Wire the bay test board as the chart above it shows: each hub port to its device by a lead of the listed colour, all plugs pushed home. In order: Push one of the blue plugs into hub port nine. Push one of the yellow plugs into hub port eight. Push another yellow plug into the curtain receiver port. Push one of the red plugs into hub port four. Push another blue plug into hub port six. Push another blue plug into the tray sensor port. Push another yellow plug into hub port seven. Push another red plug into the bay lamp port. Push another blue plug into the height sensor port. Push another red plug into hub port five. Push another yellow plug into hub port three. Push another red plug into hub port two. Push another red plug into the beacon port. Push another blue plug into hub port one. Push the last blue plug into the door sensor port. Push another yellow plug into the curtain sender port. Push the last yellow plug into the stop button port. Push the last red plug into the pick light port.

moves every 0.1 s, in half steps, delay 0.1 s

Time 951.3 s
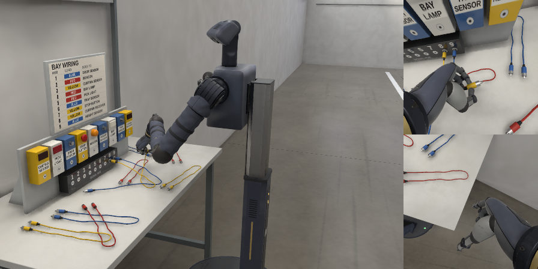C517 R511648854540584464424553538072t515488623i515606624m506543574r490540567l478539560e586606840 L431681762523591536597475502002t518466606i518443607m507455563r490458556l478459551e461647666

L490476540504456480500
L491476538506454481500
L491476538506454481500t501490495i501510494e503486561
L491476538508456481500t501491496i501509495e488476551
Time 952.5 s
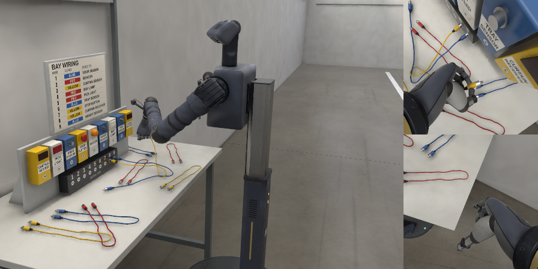C517 R511648854540584464424553538072t515488623i515606624m506543574r490540567l478539560e586606840 L423664790498569572534432565003t518466606i518442608m507455562r490457556l478458551e455632699

L474496527512478495500e485472515
L469504519506486497500e483470511
L467510514t501489494i502511494e483468511
L473510508t501487493i503513492e485474506
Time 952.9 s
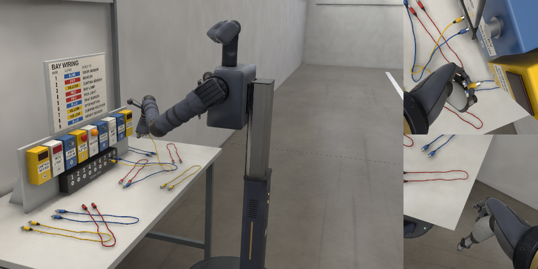C517 R511648854540584464424553538072t515488623i515606624m506543574r490540567l478539560e586606840 L417664795489564576521427565003t518466606i518442608m507455562r490457556l478458551e452625702

L482506504t501489494i502511494e490484501
L493504501t501490495i502510494e496494500
Lt501491496i502509495
hold
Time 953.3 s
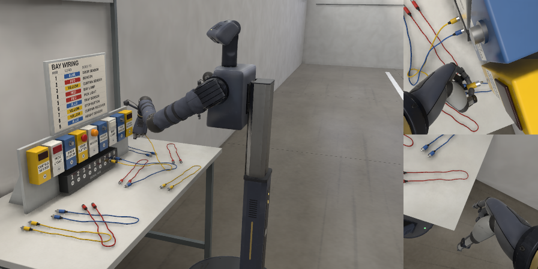C517 R511648854540584464424553538072t515488623i515606624m506543574r490540567l478539560e586606840 L413665797489564576522427565003t518466606i518442608m507455562r490457556l478458551e451623702

hold
hold
hold
hold
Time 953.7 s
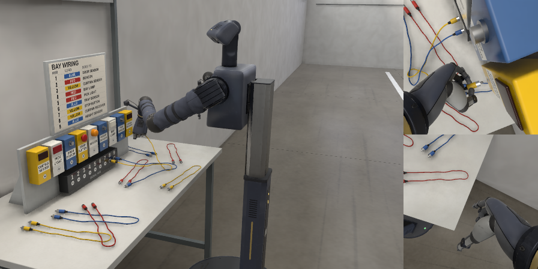C517 R511648854540584464424553538072t515488623i515606624m506543574r490540567l478539560e586606840 L413665797489564576522427565003t518466606i519442608m507455562r490457556l478458551e451623702

hold
L495498502501498498500
L492498502499496497500e494484506
L489498503499494497500e491478509
L486498504e493480510
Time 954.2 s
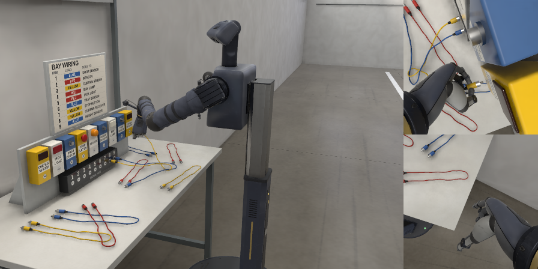C517 R511648854540584464424553538072t515488623i515606624m506543574r490540567l478539560e586605840 L412665797488565575519427566003t518466606i519442608m507455562r490457556l478458551e450620703

L488498505e493482508
L488496505e493482508
L489498503e493484505
L486498504t502490495i502510494e494484506
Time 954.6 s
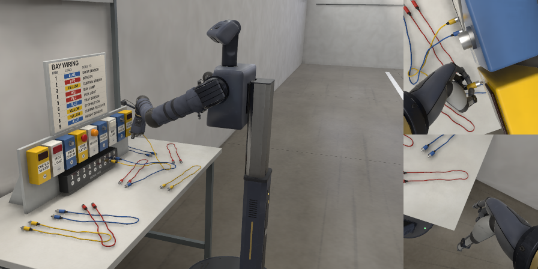C517 R511648854540584464424553538072t515488623i515606624m506543574r490540567l478539560e586606840 L410665798488565575518427566003t518466606i519442608m507455562r490457556l478458551e448617705

L485498503t502488494i502512493e493484508
L484496505t502486493i502514492e493482508
L481498506500500500500t503485491i503516490e497484510
L479498505t504483490i504517489e496482511
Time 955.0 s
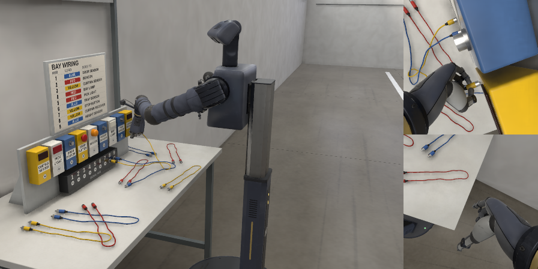C517 R511648854540584464424553538072t515488623i515606624m506543574r490540567l478539560e586606840 L408665798488565575518427566002t517466606i519442607m507455562r490457556l478458551e447615705

L481498506t504481489i504519487e497482510
L482498504i504519488e496484507
L482498504t504482490
hold
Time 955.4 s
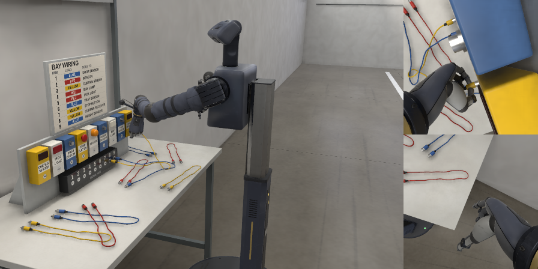C517 R511648853540584464424553538072t515488623i515606624m506543574r490540567l478539560e586605840 L407665799488565575518427566002t517465605i518442607m507455562r490457556l478458551e447612706

hold
R511502501500504500500t500508502i500492502 L485498503t502490496i502511495
R531502501500508500500t500512502i500489502 L489498503t501500500i500501500e496490500
R562502499500512500500t500511501i500487501 L495500502t500502500i500499500e492488498
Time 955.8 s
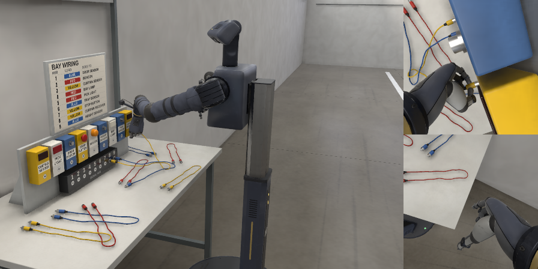C517 R514648853539584463425553540065t515492624i515600625m506543574r490540567l478539560e587607839 L407665799488565575518427566002t516465605i518442608m507455562r490457556l478458551e447612706

R590502499501516498500t500509498i500489494 L500500500500500500500t501504501i500498499e494492494
R611500497499522497500t500509493i500490489 L508500498t501504501i500498499e497502494
R622498494498524499500t500511487i501489483 L514498496t500505500i499495499m500501503r500501502l500501501e499508493
R619498494500522500500t501511485i501490488 L517488493t500502500i499495500m500502507r500502506l501502505e497508489
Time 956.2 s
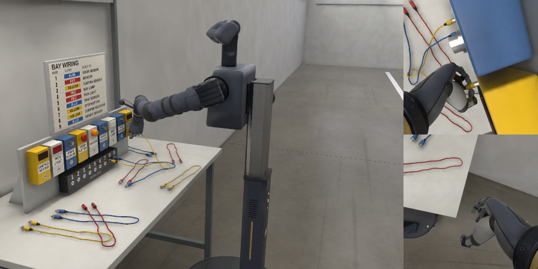C517 R537648853533584457432553551038t516509618i516581614m506543574r490540567l478539560e602618821 L408665799488565575518427566009t517470606i518437607m507455563r490458556l478458551e445611705

R605500496501518498500t501511489i501490494 L520478488i500498500m500502507r500501505l500501503
R575500496499514497500t501512494i501490499 L525472475500504500500t501500501m500501507r500501503l501501505
R547500498499508497500t500508498i500495500 L528470456498510499500i500501500m500500505r500500502l500500503
R521500500t501509499i501495500 L524474427496520498500r500500502l500500502
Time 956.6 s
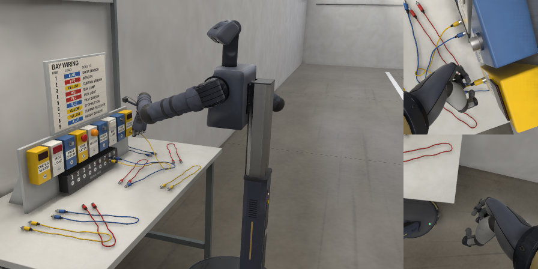C517 R554648852528584454439553559018t517523607i517569608m506543574r490540567l478539560e609621808 L414659793490565575520427566010t517471607i518435607m507457572r490459562l478460557e442613697

Rt500498499i501498499 L521482400496528500500m500499502r500500502l500500502e464506394
R499498497500502500500t500503498i501491496m500500498r500500498l501500498 L515488381494534499500r500500502e469502378
Rt500501500i500498500m500500501r500500499l501500500 L511492372494536499500r500500502e477500371
Rm500500501 L510494369494538499500r500500502l501501501e487496370
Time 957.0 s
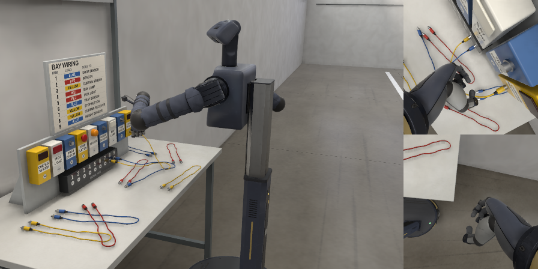C517 R555648852528584453439553559012t517526606i518563606m506543573r490540565l479539559e609621808 L418656772505568574533429563011t517471607i518435607m507456574r490459564l478460559e436614679

Ri500500501l500500501 L510494369493538501500e496488373
Rt501508497i501492497m500501498r500501498l500500499 L509494371493538501500e506482376
Rt501502500i500501500m500501500r500500501l500499500 L512494370493538501500e515478376
Rt500500501i499503501m500500501r500500501l500500501 L512492370493538501500
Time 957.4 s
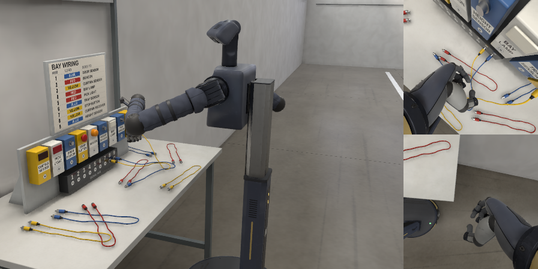C517 R555648852528584453439553559006t517531605i518560606m506544573r490540565l479539559e609621808 L421655744523571566550433555011t517471607i518435607m507456574r490459566l479461559e435612651

Rl500500501 L510492369493538501500
L510494369495536502500
L509494371495536502500
L511492372494536503500
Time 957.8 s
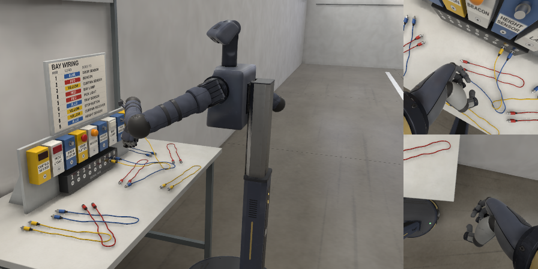C517 R555648852528584453439553559010t517529607i518565607m506543574r490540566l479539560e609621808 L424653715539574555564436542011t517471607i518435607m507456574r490459566l479461559e443606625

L511492372494536503500
L511492372494534503500
L510492373494534503500
L510492373495534504500
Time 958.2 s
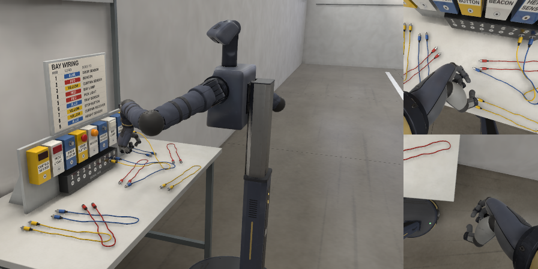C517 R555648852528584453439553559010t517529607i518565607m506543574r490540566l479539560e609621808 L427651683550578537576440525011t517471607i518435607m507456574r490459566l479461559e461594600

L509492371495534504500
L511494372495534504500
L510494373495534504500
L510492373495534504500
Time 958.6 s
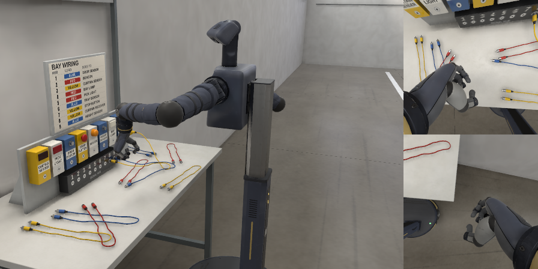C517 R555648852528584453439553559010t517529607i518565608m506543574r490540566l479539560e609621808 L429650658554581524581443509011t517471607i518435607m507456574r490459566l479461559e475584590

L512492374497532505500
L510494380497530505500e564464483
L510494394497528505500e554474488
L505494423498522504500
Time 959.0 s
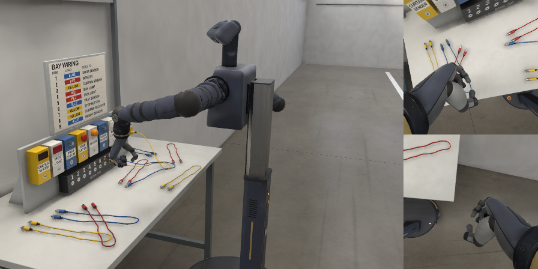C517 R555648852528584453439553559010t517529607i518565607m506543574r490540566l479539560e609621808 L432649631555583509584446491011t517471607i518435607m507456574r490459566l479461559e491574585

L503498452498514504500
L501500478
hold
hold
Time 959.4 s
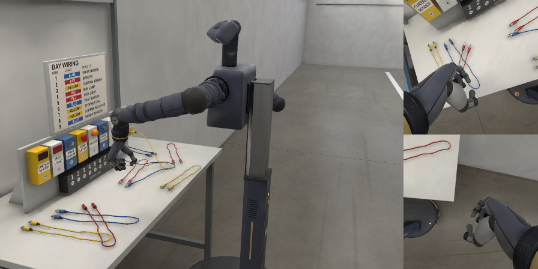C517 R555648852528584453439553559010t517529607i518565607m506543574r490540566l479539560e609621808 L432648621554584504584448484011t517471607i518435607m507456574r490459566l479461559e497571584

hold
B500500503
B500500511
B500500524
R500500500500498500500 L501500498 B500500537
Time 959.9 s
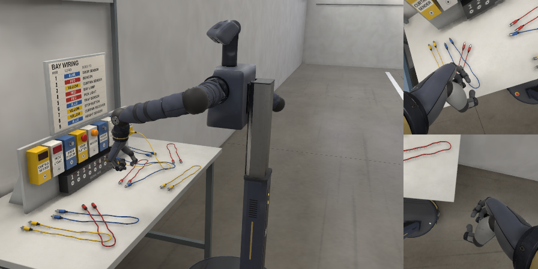C517 R553648852528584454439553559010t517529607i518565607m506543574r490540566l479539560e608621809 L433648620554584505584447485011t517471607i518435607m507456574r490459566l479461559e498571583

R498500499 L502500496 B500500548
B500500557
R498498499 B500500565
L503500499 B500500571
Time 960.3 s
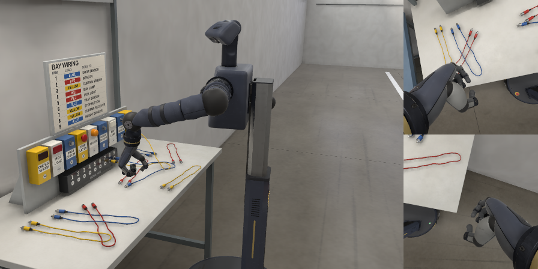C517 R530648851536584459429553547010t517529607i518565607m506543574r490540566l479539560e589621819 L450648603552584513585447499011t517471607i518435607m507456574r490459566l479461559e523570577

B500500574
R500500500 B500500576
B500500575
B500500573
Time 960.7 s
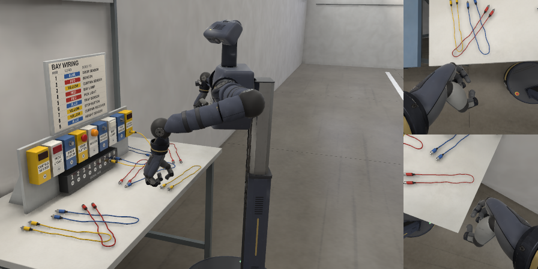C517 R503648846543584467422553532010t517529607i518565608m506543574r490540566l479539560e570621825 L474648586549584523584447516011t517471607i518435607m507456574r490459566l479461559e547570575

B500500568
B500500561
B500500552
B500500542
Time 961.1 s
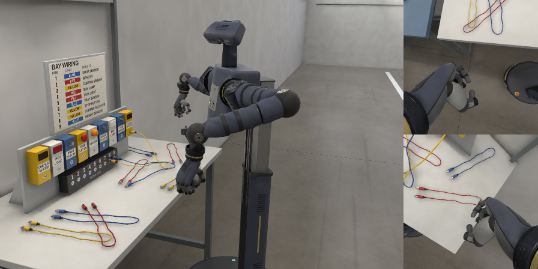C517 R474648833549584478416553514010t517529607i518565608m506543574r490540566l479539560e542621827 L504648573542584534578447534011t517471607i518435607m507456574r490459566l479461559e580570580

L497500501 B500500530
B500500518
R501500503 L497498501
R503500504 L497498501
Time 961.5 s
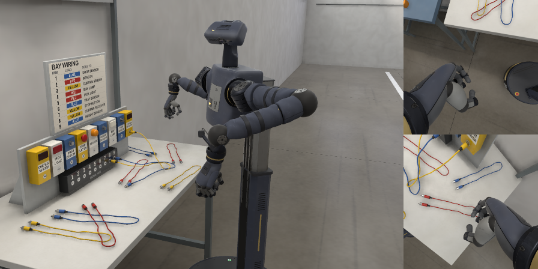C517 R465648826551584482415553507010t517529607i518565608m506543574r490540566l479539560e534620827 L515648570539584537575448540011t517471607i518435607m507456574r490459566l479461559e589570582

hold
hold
hold
R493504487499500502500
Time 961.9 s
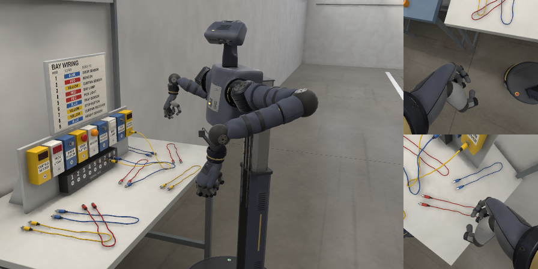C517 R465648827551584482415553507010t517529607i518565608m506543574r490540566l479539560e535621827 L515648570539584537575448540011t517471607i518435607m507456574r490459566l479461559e588571582

R484510471498502504500
R472518446498504508500
R463524425495504513500
R455530407492504514500
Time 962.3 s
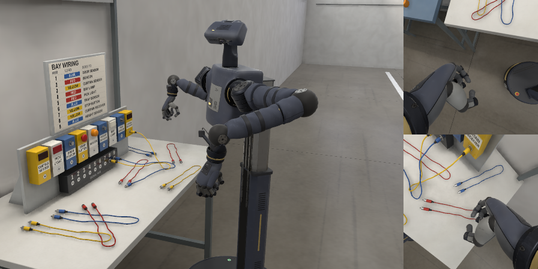C517 R462650821548585480414550508010t517529607i518565608m506543574r490540566l479539560e534623826 L515648570539584537575448540011t517471607i518435607m507456574r490459566l479461559e588571582

R448532399491506516500
R446532395493506517500
R446534395492506519500
R446534395492506519500
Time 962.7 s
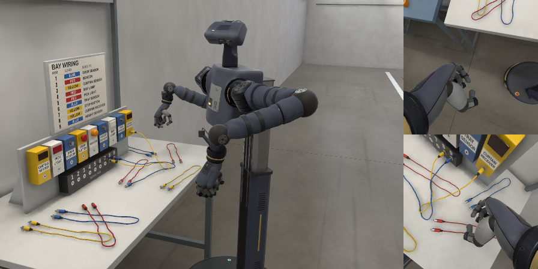C517 R449658796536589473409540509010t517529607i518565608m506543574r490540566l479539560e528632821 L515648570539584537575448540011t517471607i518435607m507456574r490459566l479461559e588571582

R446532393492506519500
R446532393492506519500
R446534395490506518500
R447536396490504518500
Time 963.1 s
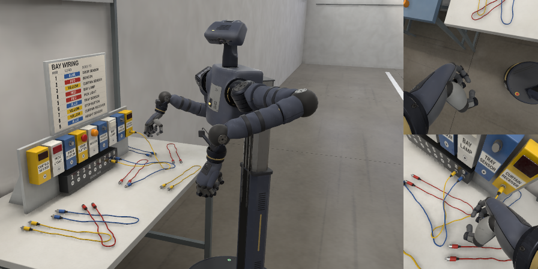C517 R437666773523591467405528511010t517529607i518565608m506543574r490540566l479539560e519641814 L515648570539584537575448540011t517471607i518435607m507456574r490459566l479461559e588571582

R447536396493504517500
R446538395493504517500
R446538395492504519500
R447538396492504519500
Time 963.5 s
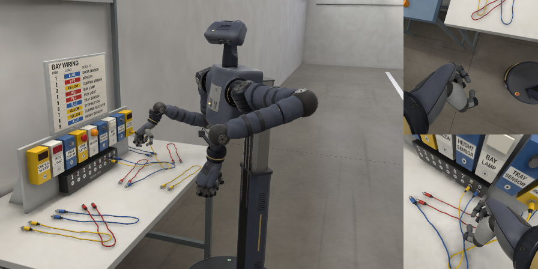C517 R425674749511591461402517512010t517529607i518565608m506543574r490540566l479539560e510651801 L515648570539584537575448540011t517471607i518435607m507456574r490459566l479461559e588571582

R447538396492504519500
R447538401493502517500
R452540408494502515500
R462544427495502513500
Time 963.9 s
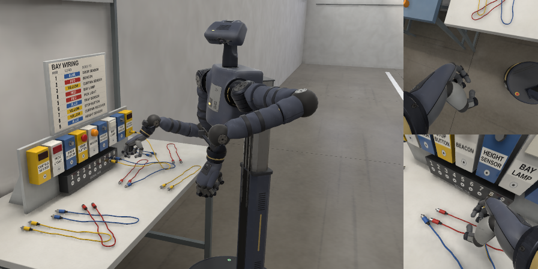C517 R414680730501590456401507513010t517529607i518565608m506543574r490540566l479539560e505657788 L515648570539584537575448540011t517471607i518435607m507456574r490459566l479461559e588571582

R474544447495502509500
R487538474497502505500
R495528493
hold
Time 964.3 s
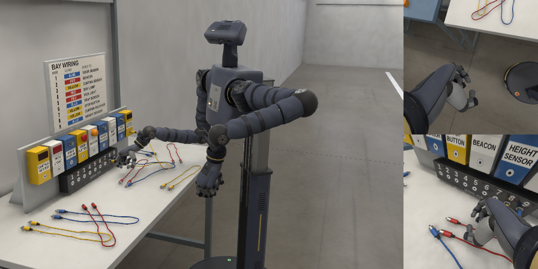C517 R408689717494588453401500513010t517529607i518565608m506543574r490540566l479539560e504661777 L515648570539584537575447540011t517471607i518435607m507456574r490459566l479461559e588571582

hold
R500502500
R500502500
R500502500
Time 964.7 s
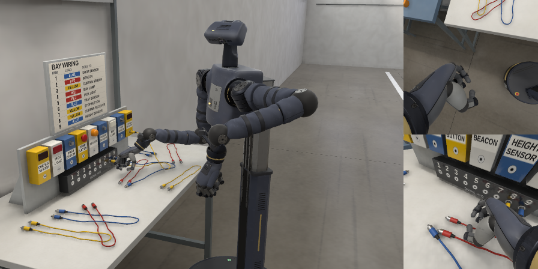C517 R408691717494588453401500514010t517529607i518565608m506543574r490540566l479539560e504661777 L515648570539584537575447540011t517471607i518435607m507456574r490459566l479461559e588571582

R497506494
R493516483
R491526470500502500500e483500489
R490534465e481500489
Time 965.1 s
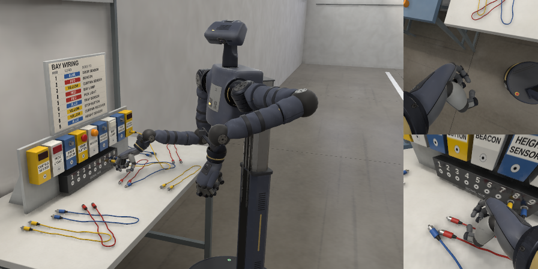C517 R407693714494588453401500514010t517529607i518565608m506543574r490540566l479539560e502661775 L515648570539584537575448540011t517471607i518435607m507456574r490459566l479461559e588570582

R491536475e486502488
R497532485e490500497
R499522493e495498502
R498514499e497500501
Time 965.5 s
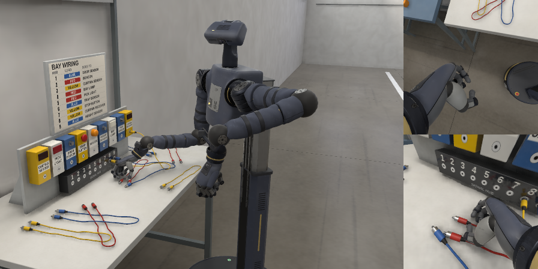C517 R406700709494588454401500514010t517529607i518565608m506543574r490540566l479539560e500661774 L515648570539584537575447540011t517471607i518435607m507456574r490459566l479461559e588571582

R500508500
hold
Rt500504500i501496500
Rt500505500
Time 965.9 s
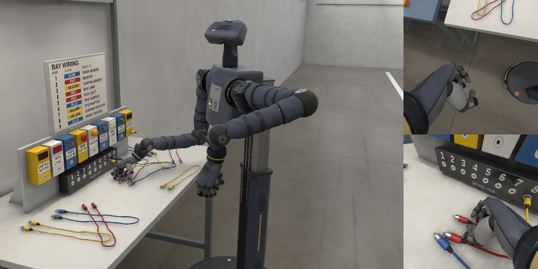C517 R405701709493588453401500515010t518529606i518565607m506543574r490540566l479539560e500661774 L515648570539584537575448540011t517471607i518435607m507456574r490459566l479461559e588571582

Ri501495500
Ri500495500
Ri500495500
Rt499501500i500495500
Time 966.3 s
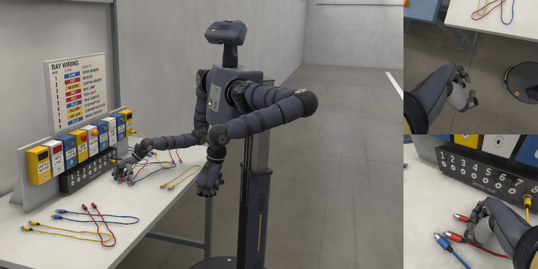C517 R405701709493588453401500515002t518534606i518558608m506543574r490540566l479539560e500661774 L515648570539584537575448540011t517471607i518435607m507456574r490459566l479461559e588571582

Rt499502500i500495500
Rt500503500i501495500
Rt500500499i500499499
Rt500502498i500498498m500500498r500501498l500500498
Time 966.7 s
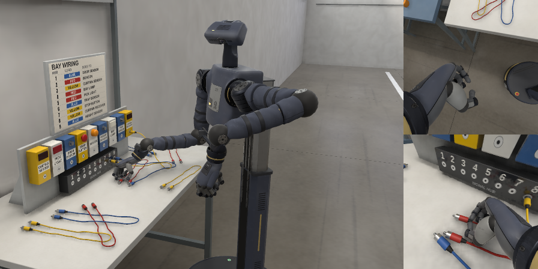C517 R405701709493588453401500515000t518535606i519554608m506543574r490540566l479539560e500661774 L515648570539584537575448540011t517471607i518435607m507456574r490459566l479461559e588571582

R500500500t500505497i501496497m500500497r500500497l501500497
R500490500t500504498i501497498m500500497r500500497
R500476500500502500500t500503499i500497499m500500497r500500497l501500497
R500462500500504500500t500502500i500498500m500500497r500500497
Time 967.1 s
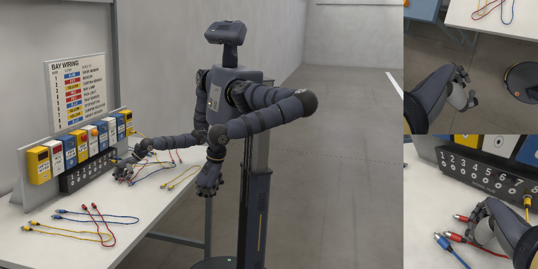C517 R405701709493588454401500515000t518536605i519554607m506543572r490540563l479539557e500661774 L515648570539584537575447540011t517471607i518435607m507456574r490459566l479461559e588571582

R500452500500506500500m500500497r500500497l500500498
R497454496499514497500m500500497r499501498l500501499e489500492
R492464493498526492500t500503499i500497499m500501498l500501499e480498487
R489480492497536489500e477500476
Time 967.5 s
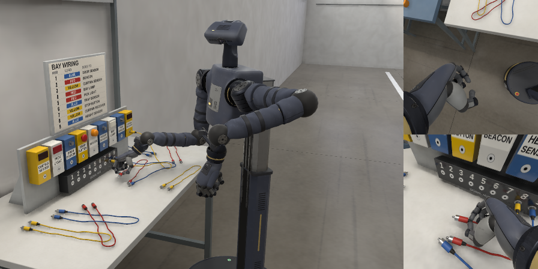C517 R405692709491588454402501521000t517535606i519554608m506543568r490540560l479539555e499661773 L515648570539584537575447540011t517471607i518435607m507456574r490459566l479461559e588571582

R489490487497542489500e475500470
R491494488497546489500e472498469
R489494487494548490500i501497498r500501500e467496468
R489496487493548492500e463494471
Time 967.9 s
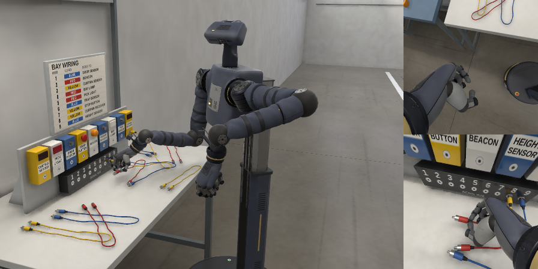C517 R402688706483588455416511553000t517535606i519554608m506544567r490541560l479540554e492661765 L515648570539584537575447540011t517471607i518435607m507456574r490459566l479461559e588571582

R489494487493546492500e459492471
R488494489491546491500e457488470
R488496489491548491500e457486470
R489496487490548493500e457484470
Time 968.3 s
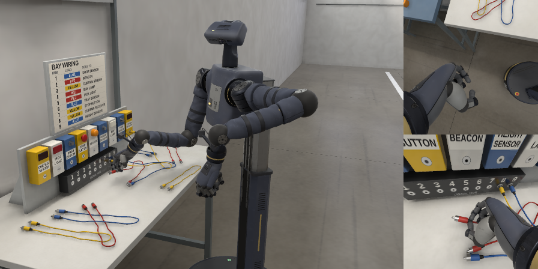C517 R400687704474587457437518575000t517535606i519554608m506544567r490542560l479540554e485659760 L515648570539584537575447540011t517471607i518435607m507456574r490459566l479461559e588571582

R487494486489548494500e457484470
R487494486489546494500e463484464
R488494489489546496500e477486454
R488494489488548498500t501503499e489488444
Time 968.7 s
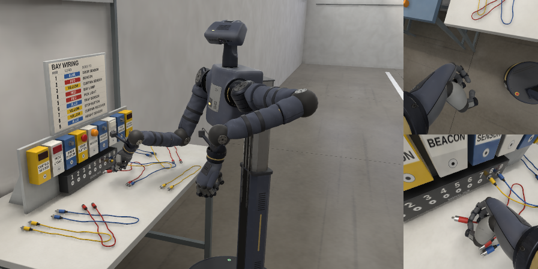C517 R396686701462585463473528592000t517535606i519554608m506544567r490542560l479540554e476655751 L515648570539584537575447540011t517471607i518435607m507456574r490459566l479461559e588571582

R489496487489548499500e488486443
R490496485489546499500e477480455
R487496486489546499500e469476469
R484498491488542500500e467476477
